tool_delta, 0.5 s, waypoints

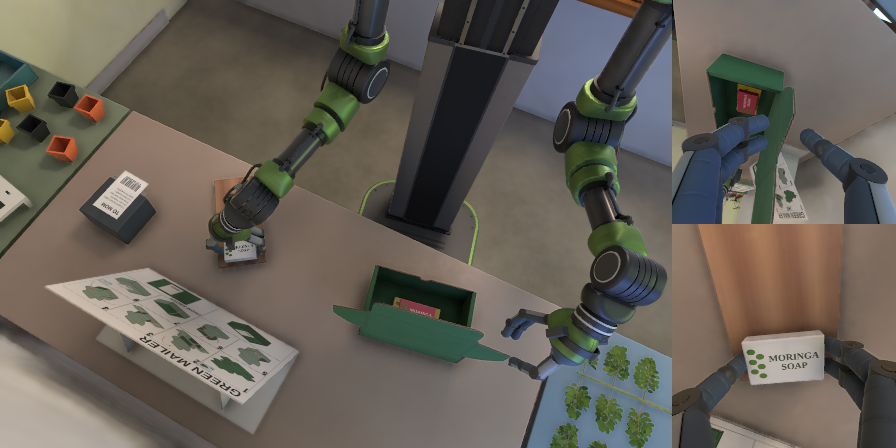R -225 1046 443, 0 100 1, 99 0 13, 73, tips 0 -44 146, 12 45 147, -12 45 147. L 328 855 172, -46 89 2, -6 0 -100, 32, tips 0 25 146, 12 -24 146, -12 -24 146. Base. Camera 1936, 1 90 44, 100 -1 0

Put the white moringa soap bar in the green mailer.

R495514444500500501485t500508500i500492500m500494500 L500500500500500500499t500500500i500500500m500501500 B500500500
